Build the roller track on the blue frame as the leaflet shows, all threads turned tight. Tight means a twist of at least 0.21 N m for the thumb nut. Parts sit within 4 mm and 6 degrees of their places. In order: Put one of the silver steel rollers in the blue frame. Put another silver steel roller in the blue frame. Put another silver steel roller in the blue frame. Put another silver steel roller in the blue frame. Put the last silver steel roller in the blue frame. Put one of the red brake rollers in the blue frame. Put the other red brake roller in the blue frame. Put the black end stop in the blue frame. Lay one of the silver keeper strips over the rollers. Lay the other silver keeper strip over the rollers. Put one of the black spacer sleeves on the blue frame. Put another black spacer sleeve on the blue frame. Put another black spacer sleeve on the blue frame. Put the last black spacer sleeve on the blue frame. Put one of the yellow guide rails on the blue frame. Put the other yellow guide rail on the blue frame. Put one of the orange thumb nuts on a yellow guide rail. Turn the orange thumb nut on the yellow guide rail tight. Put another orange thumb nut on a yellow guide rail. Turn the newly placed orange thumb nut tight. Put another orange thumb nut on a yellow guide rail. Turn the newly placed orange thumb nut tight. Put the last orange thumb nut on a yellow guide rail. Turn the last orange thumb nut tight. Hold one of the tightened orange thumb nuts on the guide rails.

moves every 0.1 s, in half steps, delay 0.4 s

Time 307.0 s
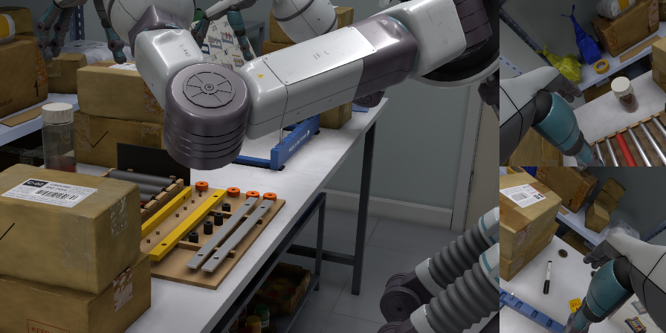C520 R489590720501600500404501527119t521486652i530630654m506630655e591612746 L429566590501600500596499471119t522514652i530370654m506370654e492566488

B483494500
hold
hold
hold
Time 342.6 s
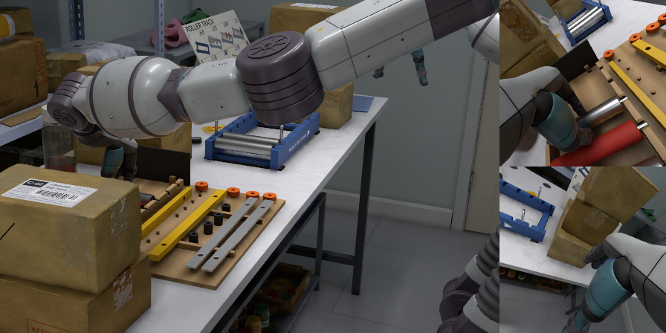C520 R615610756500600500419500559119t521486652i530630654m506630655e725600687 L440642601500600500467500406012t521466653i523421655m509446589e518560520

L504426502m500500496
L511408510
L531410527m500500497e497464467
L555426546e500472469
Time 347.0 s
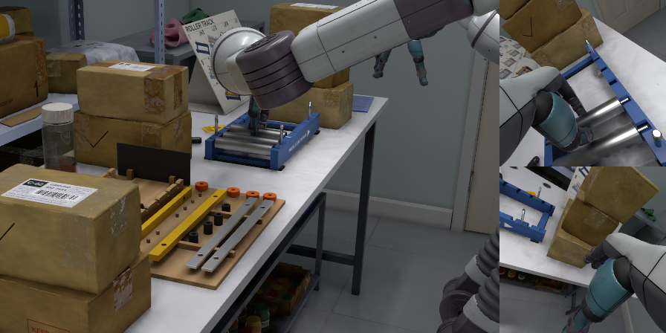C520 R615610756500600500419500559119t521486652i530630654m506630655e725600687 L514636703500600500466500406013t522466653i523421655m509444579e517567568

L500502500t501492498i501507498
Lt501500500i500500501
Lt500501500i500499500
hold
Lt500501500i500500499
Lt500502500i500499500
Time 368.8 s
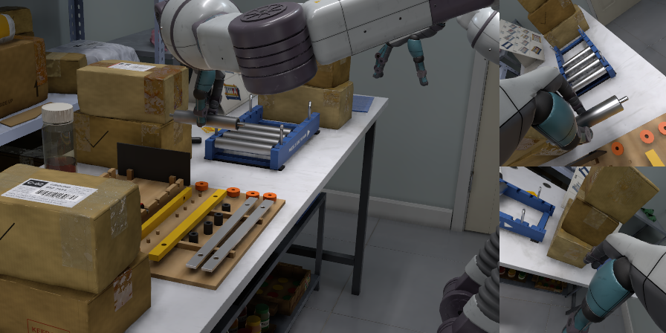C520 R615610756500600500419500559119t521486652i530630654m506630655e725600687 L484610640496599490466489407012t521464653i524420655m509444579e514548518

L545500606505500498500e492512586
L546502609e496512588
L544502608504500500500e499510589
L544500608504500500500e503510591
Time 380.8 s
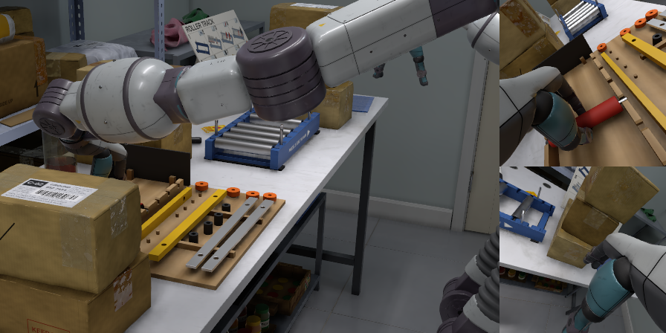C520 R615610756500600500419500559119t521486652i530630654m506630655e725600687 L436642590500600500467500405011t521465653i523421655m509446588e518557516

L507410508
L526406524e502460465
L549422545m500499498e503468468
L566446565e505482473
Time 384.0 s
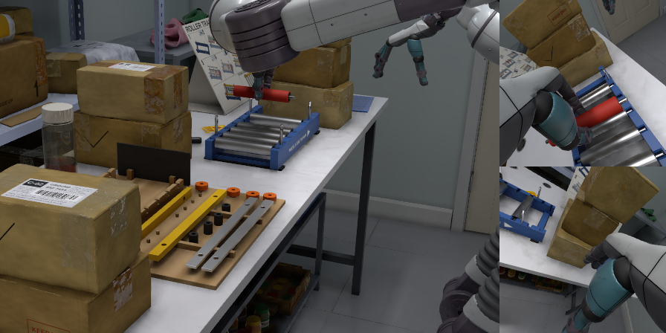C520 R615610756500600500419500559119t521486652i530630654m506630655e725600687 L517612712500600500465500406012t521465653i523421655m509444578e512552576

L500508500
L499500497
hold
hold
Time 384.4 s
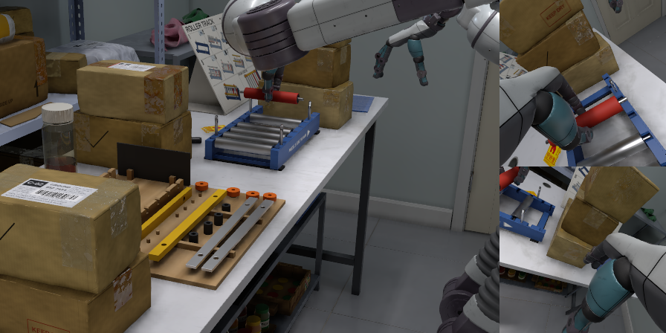C520 R615611757500600500419500559119t521486652i530630654m506630655e725600687 L523619727500600500464500407012t522465654i523420655m509444578e518556591

L500500500
L498516499
L499536497e506512501
L502556496
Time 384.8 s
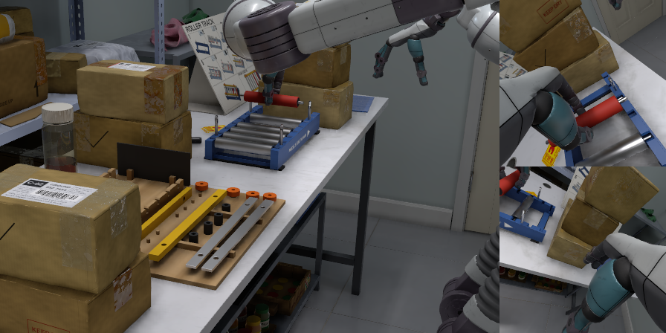C520 R615610756500600500419500559119t521486652i530630654m506630655e725600687 L523619726500600500464500407012t522465654i523420655m509444578e518556590

L499560497499498502500
L501556498
L500542500
L500526500
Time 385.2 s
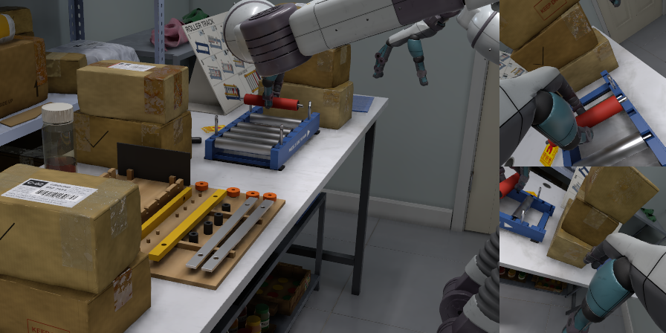C520 R615610756500600500419500559119t521486652i530630654m506630655e725600687 L523624726500600500464500407012t522465654i523420655m509444578e519559591

L500520500
L500518500
L502516501
hold
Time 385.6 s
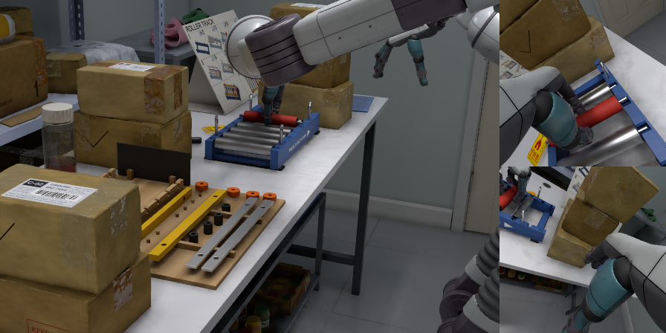C520 R615610756500600500419500559119t521486652i530630654m506630655e725600687 L523634726500600500465500406012t522465654i523420655m509444578e521563591

hold
hold
L500500500500500500500
hold
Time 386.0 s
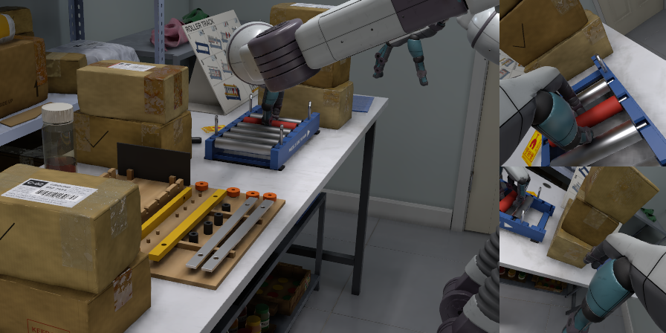C520 R615610756500600500419500559119t521486652i530630654m506630655e725600687 L523638726499600500465500406012t522465654i523421655m509444578e523565592

hold
hold
hold
hold
hold
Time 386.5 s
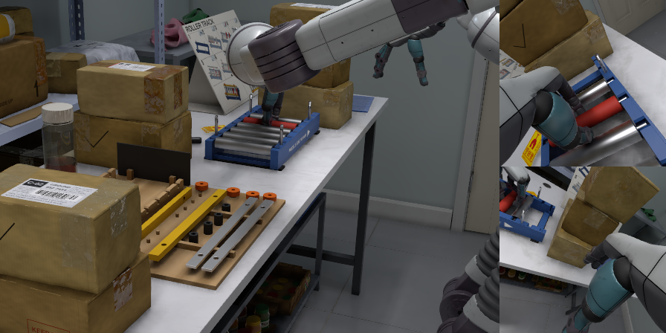C520 R615610756500600500419500559119t521486652i530630654m506630655e725600687 L523638726500600500465500406012t522465654i523421655m509444578e523565591

hold
Lt502484496
Lt501492498i501507498
Lt500501500i500499500
hold
Lt500501500i500499500
Lt500501500i500499500
Lt500502500i500498500
Lt500506500i499495500
Li499494500
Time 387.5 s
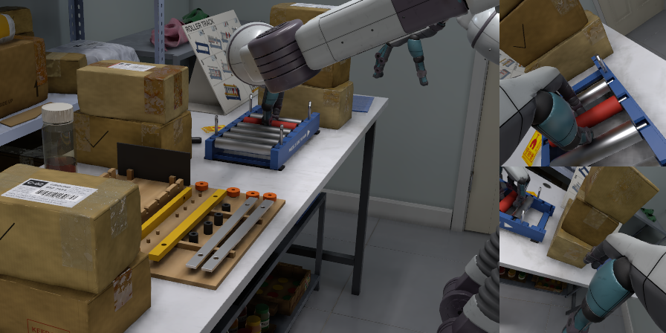C520 R615610756500600500419500559119t521486652i530630654m506630655e725600687 L523638726500600501465500406014t522466654i523420655m509444578e523565591

Lt500507500
Lt500508500i499493500
Li499493500
Lt501509501i499492500
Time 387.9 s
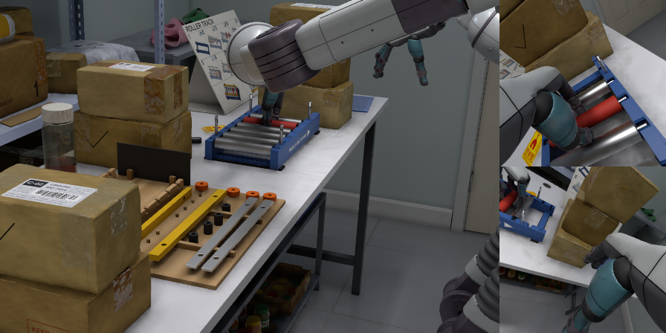C520 R615610756500600500419500559119t521486652i530630654m506630655e725600687 L523638726500600501465501406015t522466653i523419655m509444578e523565591

L498494499
L500476500t500505501i499495501m499502514
L498446499t500498500i500502500m499502513
L497416496497500501500t500490498i501510498m500501507
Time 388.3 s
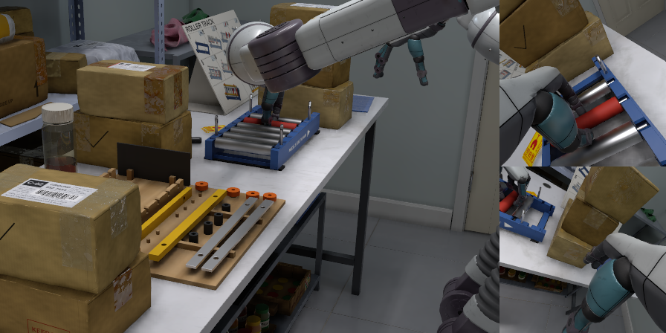C520 R615610756500600500419500559119t521486652i530630654m506630655e725600687 L523637726500600501465501406016t522467652i523418654m509444578e522565591

L488404480496500500500t500483497i502516497m500500496e467446481
L473410455496500500500t499502501i499497501m500500503e462446460
L457438426496500500500i499492502m500501504e466460435
L446468408495500502500m500499506e471476420
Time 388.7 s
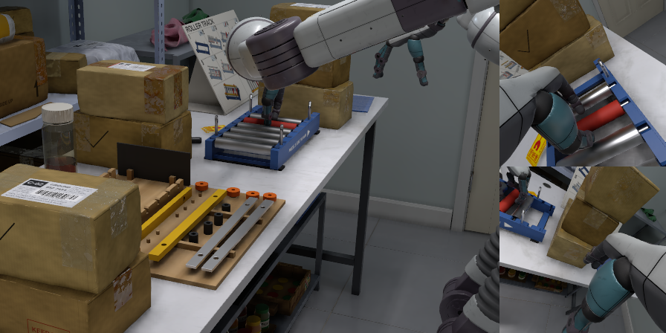C520 R615611757500600500419500559119t521486652i530630654m506630655e725600687 L523630726499600500465500406018t522469653i523416654m508446590e520561590

L443494397493500501500m500499502e476488414
L442506394493500501500e481494414
L440504398493500501500e484492416
L440504398493500501500e489490420
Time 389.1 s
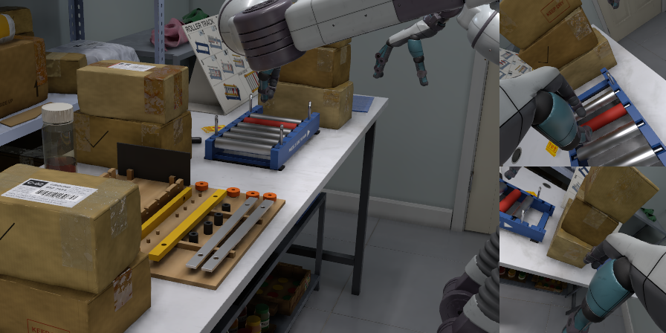C520 R615610757500600500419500559119t521486652i530630654m506630655e725600687 L518615718498600498465497406012t521465653i523419654m509447591e514553583

L443506397491500500500e492490424
L440504398492500503500e493486425
L440506398492500503500e497486427
L440506398492498503500e498486429
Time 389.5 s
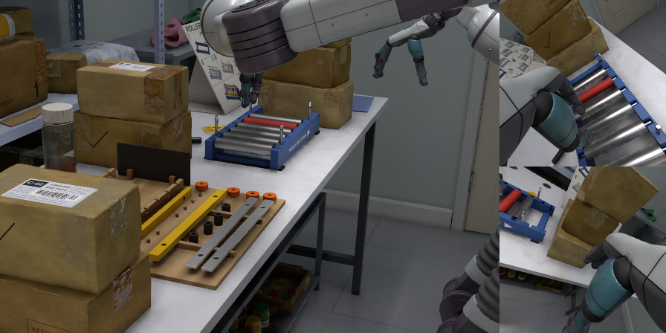C520 R615610756500600500419500559119t521486652i530630654m506630655e725600687 L505615694497600493465493406018t521469653i523415655m509446593e509551561

L439502399490498502500e500486433
L442506399490500502500e501488436
L440506398492500503500e505486437
L440506398492500503500e506484440
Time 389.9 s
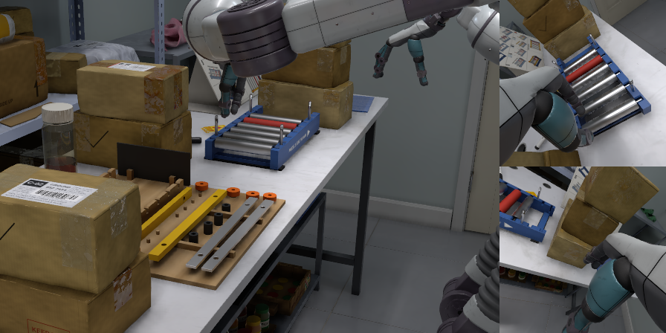C520 R615610756500600500419500559119t521486652i530630654m506630655e725600687 L494616676495599489465488407018t521469653i523415655m509446593e509549549

L440504398492500503500e506484445
L442506399490500502500e507486447
L440506398490498502500e507486450
L441504400492498503500e508486453
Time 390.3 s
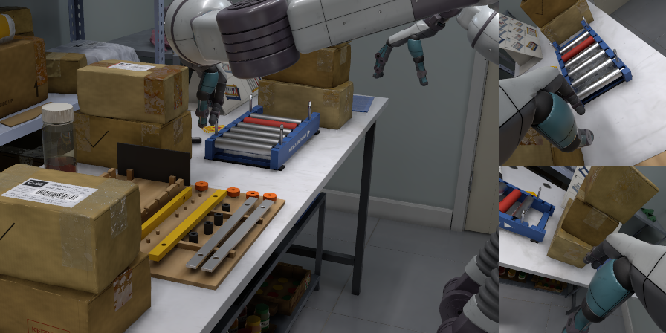C520 R615610756500600500419500559119t521486652i530630654m506630655e725600687 L482617655493598484466482408018t521469653i523415655m509446593e509546535

L440506398492500503500e509488455
L442506399492500503500e509488460
L439506399492500503500e510488462
L440504398492500503500e508488466
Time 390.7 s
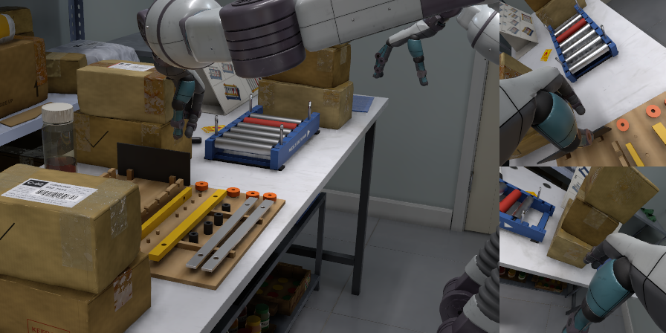C520 R615610756500600500419500559119t521486652i530630654m506630655e725600687 L467618631492597477467476409018t521469653i523415655m509446593e511543521

L440504398492500503500e509488469
L442504399492500503500e507488472
L441506400492500503500e507490477
L440506398492498503500e506492479
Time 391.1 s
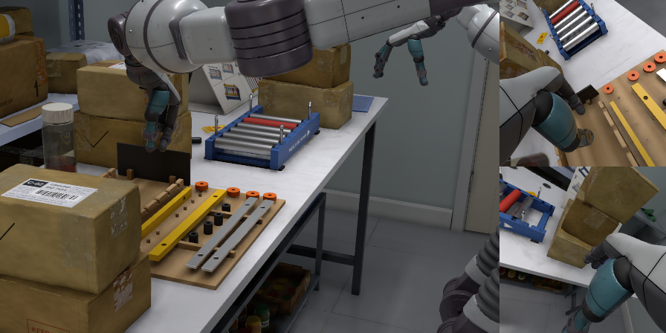C520 R615610756500600500419500559119t521486652i530630654m506630655e725600687 L457619613490596473468472410018t521469653i523415655m509446593e513541514

L440504398494498504500e505492482
L440504398494500504500e505492487
L442514401e502498496
L444526407495500502500e498504504
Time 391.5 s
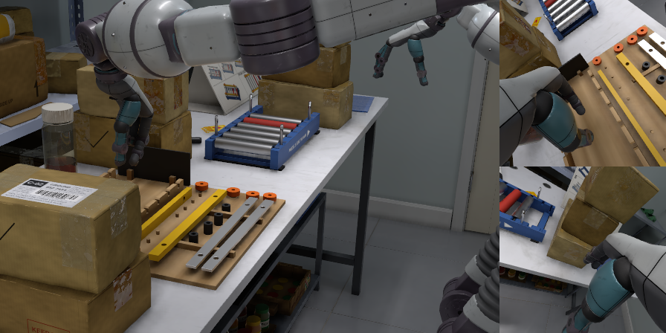C520 R615610756500600500419500559119t521486652i530630654m506630655e725600687 L444620592489594469468467411018t521469653i523415655m509446593e514539508

L458540427e497512510
L474548458
L488536483
L497520496
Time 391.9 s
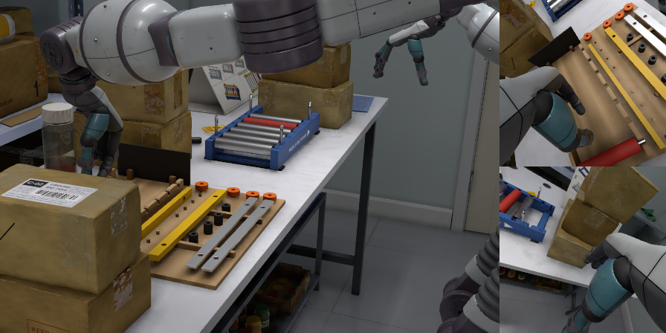C520 R615610756500600500419500559119t521486652i530630654m506630655e725600687 L430622568488593465469463412018t521469653i523415655m509446593e515538506

hold
hold
L501504498t501499500i500501500
L497520492497500501500
